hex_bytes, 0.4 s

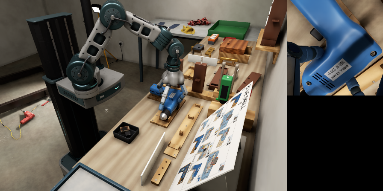R 124 555 817, 0 100 1, 86 1 -51, 64, tips 0 -41 157, 123 0 138, 0 42 157, -125 0 137. Base. Camera 624, -2 55 83, 100 3 0

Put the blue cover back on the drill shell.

7FE801820800800800B1D800800800800800800800800800800800800800800800
